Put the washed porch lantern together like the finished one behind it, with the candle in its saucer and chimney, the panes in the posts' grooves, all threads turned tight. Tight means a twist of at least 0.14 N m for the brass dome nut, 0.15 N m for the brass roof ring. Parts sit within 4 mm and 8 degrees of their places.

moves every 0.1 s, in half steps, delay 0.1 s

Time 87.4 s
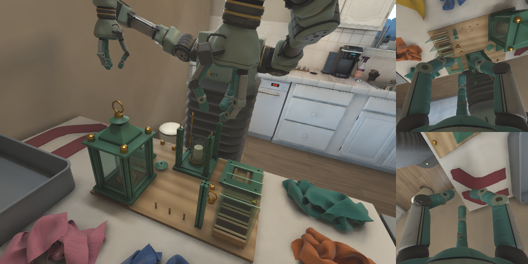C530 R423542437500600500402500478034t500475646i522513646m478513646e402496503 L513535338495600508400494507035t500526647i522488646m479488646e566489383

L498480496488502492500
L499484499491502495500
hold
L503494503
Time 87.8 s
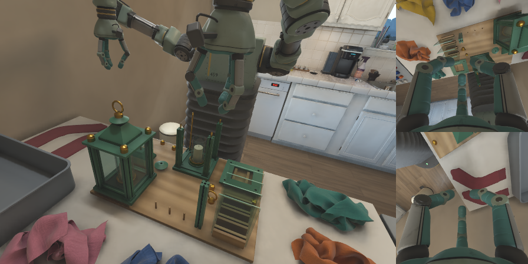C530 R423542437500600500402500478034t500475646i522513646m478513646e402496503 L512532336499600501400499509035t500526647i522488646m479488646e562487385

hold
hold
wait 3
L506500505
L509502505
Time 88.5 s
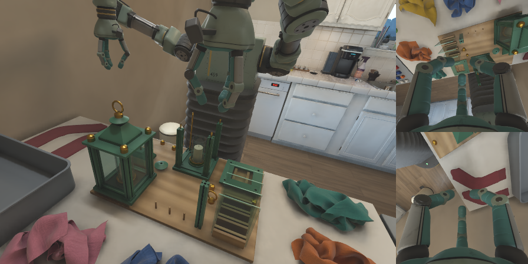C530 R423542437500600500402500478034t500475646i522513646m478513646e402496503 L512531336500600500400500509035t500526647i522488646m479488646e562487385

hold
hold
L504498504
hold
hold
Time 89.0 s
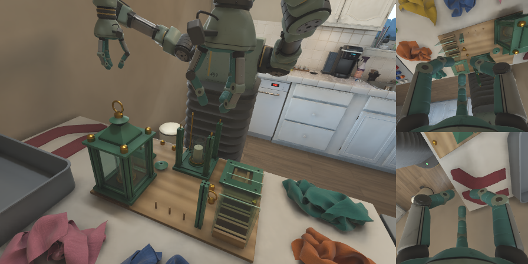C530 R423542437500600500402500478034t500475646i522513646m478513646e402496503 L512532336500600500400500509035t500526647i522488646m479488646e563487385

L504508504
L504524504
L504552504
L506580503499500499500
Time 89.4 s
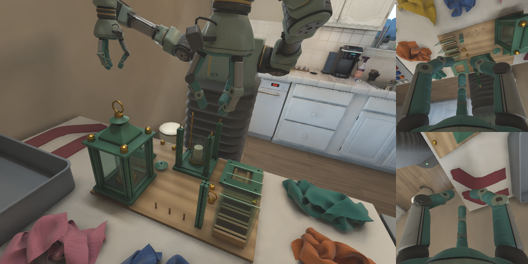C530 R423542437500600500402500478034t500475646i522513646m478513646e402496503 L512535337500600500400500509035t500526647i522488646m479488646e564488384

L504600501
L504610501
L503610503
L504610504
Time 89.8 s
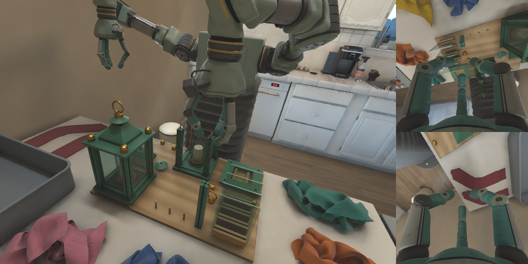C530 R423542437500600500402500478034t500475646i522513646m478513646e402496503 L513553336501600500400501509035t500526647i522488646m479488646e569495379

L504608504
L503606503
L503590503
L504568501
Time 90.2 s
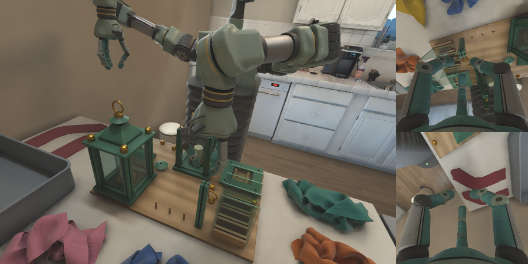C530 R423542437500600500402500478034t500475646i522513646m478513646e402497503 L513573337501600500400501509035t500526647i522488646m479488646e572506375

L504540501
hold
hold
hold
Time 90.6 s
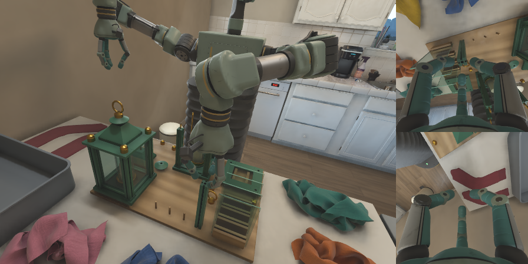C530 R423542437500600500402500478034t500475646i522513646m478513646e402497503 L513580337501600500400501509035t500526647i522488646m479488646e573512373

hold
L503498503
L503500503
L503510503
L504522501500502503500
L503536500
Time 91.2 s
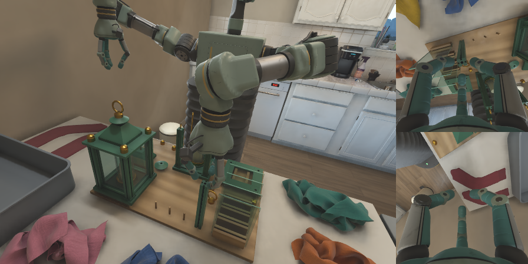C530 R423542437500600500402500478034t500475646i522513646m478513646e402497503 L513582337500600500400500510035t500526647i522488646m479488646e573513373

L503544500
L503548503
L503544503
L503536503
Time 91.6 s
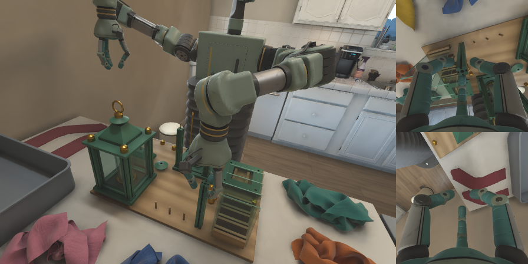C530 R423542437500600500402500478034t500475646i522513646m478513646e402497503 L513590336499600500401499510035t500526647i522488646m479488646e573517373

L504524501
L503512503
hold
hold
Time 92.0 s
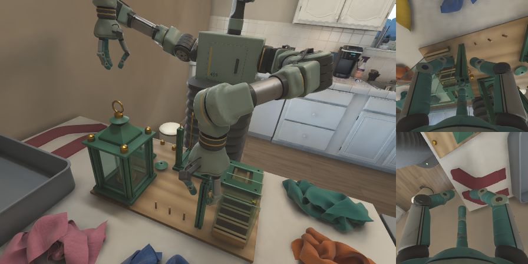C530 R423542437500600500402500478034t500475646i522513646m478513646e402497503 L513594336499600500401499510035t500526647i522488646m479488646e573520372

Lt500495500i496502500m504502500
hold
Lt500495500i496502500m504502500
Lt500495500i496502500m504502500
Lt500495500i496502500m504502500
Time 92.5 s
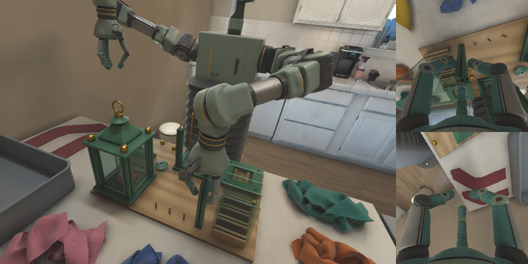C530 R423542437500600500402500478034t500475646i522513646m478513646e402497503 L513594336499600500401499510025t500520647i519490646m482490646e573521372

Lt500495500i496502500m504502500
Lt500499499i498501499m501501499
Lt500492496i489506494m510506494
Lt500485492i480511488m519511488
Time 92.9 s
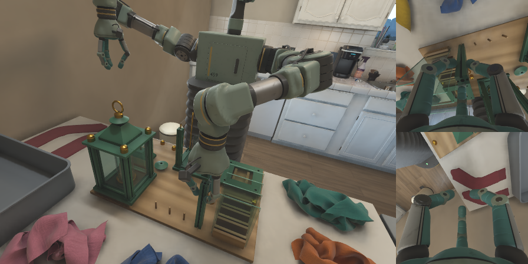C530 R423542437500600500402500478034t500475646i522513646m478513646e402497503 L513594336499600500401499510021t500518647i517490647m484491647e573520372

Lt500481490i476514485m523513485
hold
hold
Lm523511486
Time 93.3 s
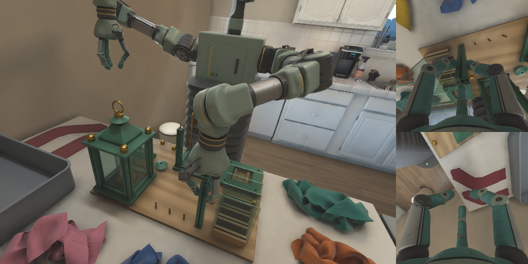C530 R423542437500600500402500478034t500475646i522513646m478513646e402497503 L513594336499600500401499510017t500516646i515491646m485492645e573521372

Li478513486
L503494500
hold
hold
